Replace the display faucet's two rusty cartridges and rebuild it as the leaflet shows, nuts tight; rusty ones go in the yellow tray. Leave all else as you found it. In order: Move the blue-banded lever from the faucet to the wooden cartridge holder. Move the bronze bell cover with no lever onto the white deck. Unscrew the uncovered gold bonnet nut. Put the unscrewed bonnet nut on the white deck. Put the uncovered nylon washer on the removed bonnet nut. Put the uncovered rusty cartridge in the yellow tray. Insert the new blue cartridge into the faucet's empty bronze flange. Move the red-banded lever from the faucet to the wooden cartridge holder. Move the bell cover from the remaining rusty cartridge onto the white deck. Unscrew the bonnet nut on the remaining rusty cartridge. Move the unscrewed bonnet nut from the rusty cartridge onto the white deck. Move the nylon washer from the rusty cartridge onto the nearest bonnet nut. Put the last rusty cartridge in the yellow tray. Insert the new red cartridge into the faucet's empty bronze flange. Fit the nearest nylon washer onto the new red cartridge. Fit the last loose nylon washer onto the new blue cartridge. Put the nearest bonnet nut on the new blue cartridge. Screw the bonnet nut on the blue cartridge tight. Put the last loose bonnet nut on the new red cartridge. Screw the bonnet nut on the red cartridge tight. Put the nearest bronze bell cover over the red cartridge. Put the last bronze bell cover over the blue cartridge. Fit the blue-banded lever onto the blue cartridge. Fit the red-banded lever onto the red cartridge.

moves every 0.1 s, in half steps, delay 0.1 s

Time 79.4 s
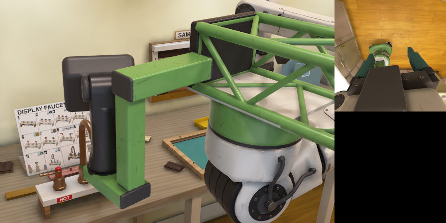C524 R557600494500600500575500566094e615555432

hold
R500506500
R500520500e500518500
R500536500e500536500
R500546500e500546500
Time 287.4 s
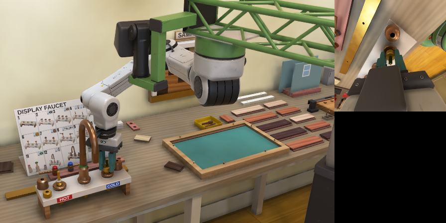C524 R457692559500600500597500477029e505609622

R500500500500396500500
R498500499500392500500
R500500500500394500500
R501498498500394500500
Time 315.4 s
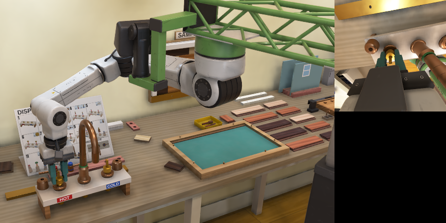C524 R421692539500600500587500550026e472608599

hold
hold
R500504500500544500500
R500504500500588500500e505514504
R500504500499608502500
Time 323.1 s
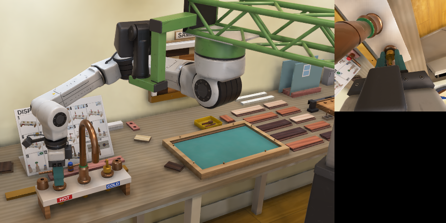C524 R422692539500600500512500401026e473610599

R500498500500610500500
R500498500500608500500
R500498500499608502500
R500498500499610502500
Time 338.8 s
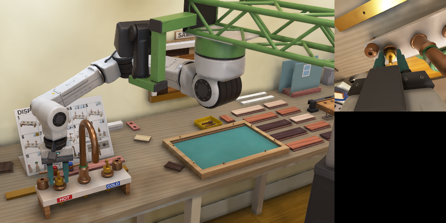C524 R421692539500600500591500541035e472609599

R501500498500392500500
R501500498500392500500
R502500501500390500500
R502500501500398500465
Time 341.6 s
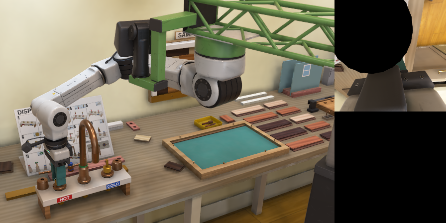C524 R421692539500600500556500417026e473610599

R500498500500504500510
hold
hold
hold
hold
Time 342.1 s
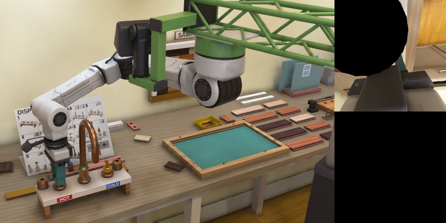C524 R421692539500600500555500417027e473610599

hold
hold
R500500500500500500500
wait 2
R503484499
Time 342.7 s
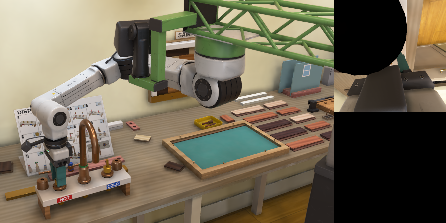C524 R421692539500600500554500416036e473610599

R502468501
R500450500
R494442499500498500515
R474450499500492500500
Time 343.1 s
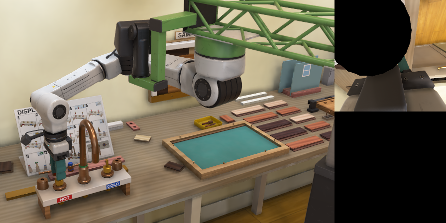C524 R421685539500600500554500416036e473606600

R452470500500484500500
R438500500500478500500
R440524501500476500500
R462538502500480500500
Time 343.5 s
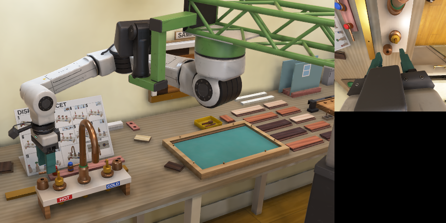C524 R413680539500600500563500422051e470604596

R485538500500488500500
R498524499500494500500
R500508500
hold
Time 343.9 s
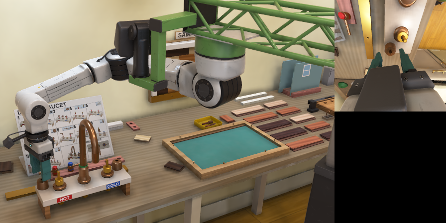C524 R408687539501600500570499429051e467609593

hold
hold
R500516500500500500497
R500532500
R501538498
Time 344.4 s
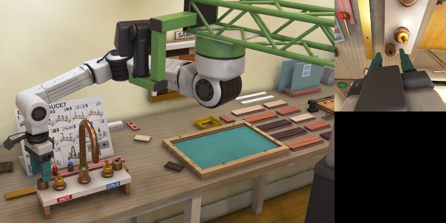C524 R408689539500600500570499429051e467609592

R502532501
R500520500
hold
hold
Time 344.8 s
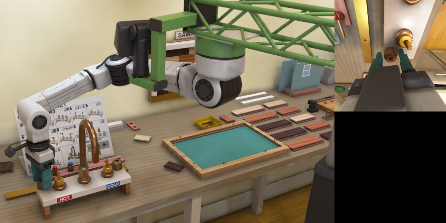C524 R408695539500600500570499429048e467613592

R502498501501500503460
R502498501501500503460
R500500500500500500461
hold
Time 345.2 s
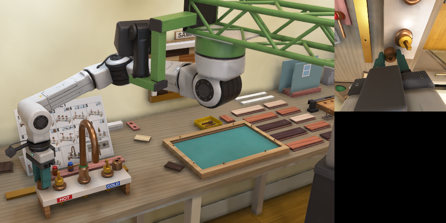C524 R408695539499600500570500429035e467613592

hold
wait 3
R501488498
R501472498
R500440500
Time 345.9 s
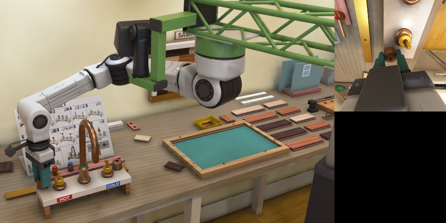C524 R408694539500600500570500429035e467613592

R504418500
R528416502
R553434500
R564472499
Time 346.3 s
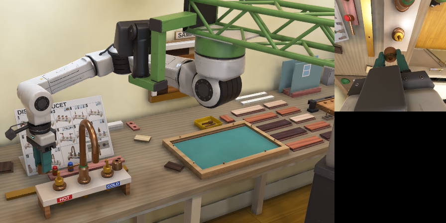C524 R411678539499600500570500429035e469604595

R560506499
R538526500
R515528500
R503528499
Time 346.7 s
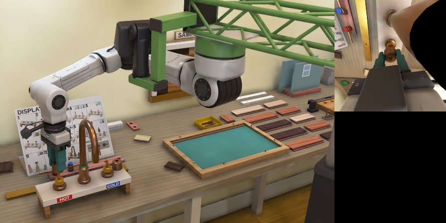C524 R421680539500600500570500429035e474602600

R500526500
R498522499
R500516500
R500510500
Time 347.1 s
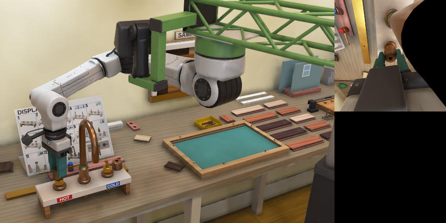C524 R421685539500600500570500429035e473605600

R500508500
R500506500
R500506500
R500504500
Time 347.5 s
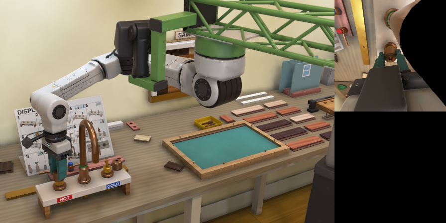C524 R421687539500600500570500429035e473606600

hold
hold
R500512500
R500526500
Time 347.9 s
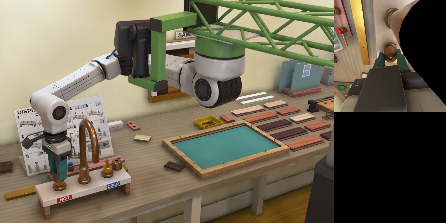C524 R421687539500600500570500429035e473607600

R503526499
R503518499
hold
R500504500
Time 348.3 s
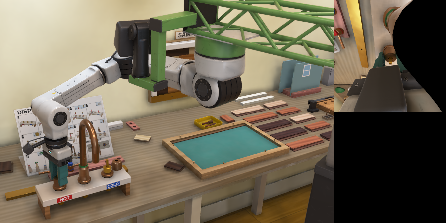C524 R422692539500600500570500429035e473609599

hold
R500502500
hold
R500502500500500500510
hold
R500500500
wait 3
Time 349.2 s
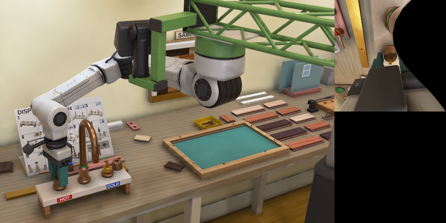C524 R421692539500600500570500429045e473610599

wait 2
R500486500
R500468500
R500450500
R497442505500498500506
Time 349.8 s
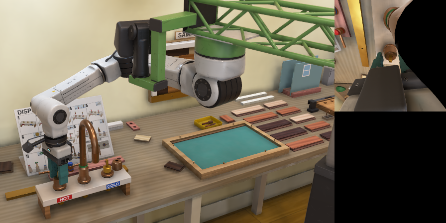C524 R421689539500600500570500429045e473608599

R484452530500488500500
R473468558500478500500
R471484583500472500500
R477494597500466500500
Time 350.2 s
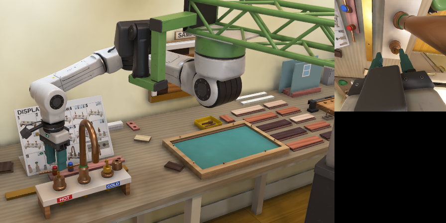C524 R418680545500600500576500435051e476602602

R497500602500464500500
R522500600500464500500
R549500591502464501500
R569500580502464501500
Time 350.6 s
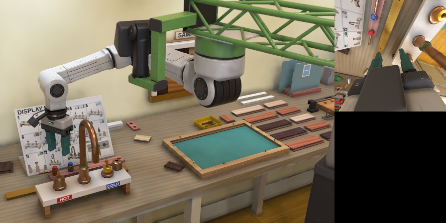C524 R418679566500600499590500456051e485602610

R585500565500466500500
R593498556500470500500
R600500541501468498500
R604500528501466498500
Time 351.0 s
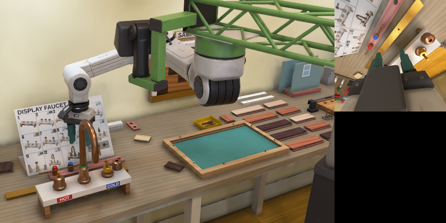C524 R432679579499600500597501477051e504600621

R602500503500466500500e587492527
R597500476500464500500e568496516
R580510446501464498500
R560522433501468498500
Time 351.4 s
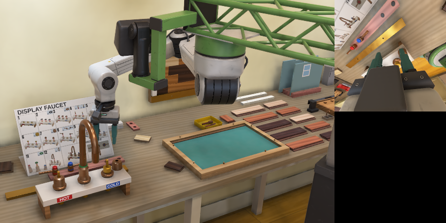C524 R453679583499600500600501501051e522598627

R535532448499474497500
R517544473498480499500
R504532491500490500500
hold
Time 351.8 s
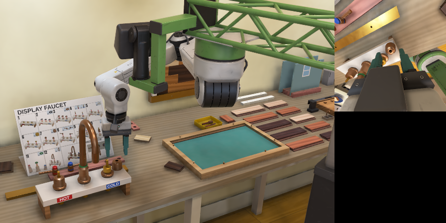C524 R464686572500600500597500525051e521602627

hold
hold
hold
R500516500500500500497
R500532500
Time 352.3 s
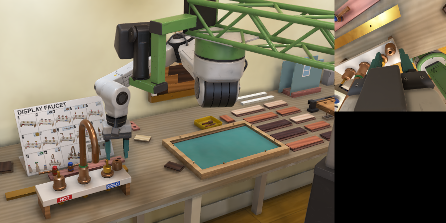C524 R464687571500600500597500526051e520603627

R498538499
R498532499
R501520498
hold
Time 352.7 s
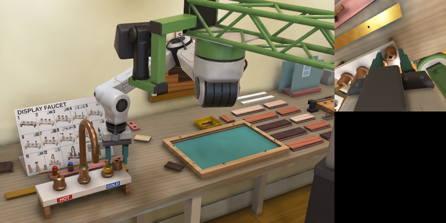C524 R464694571500600500597500526048e519607626

hold
R500498500498500499460
R500498500498500499460
R500500500500500500461
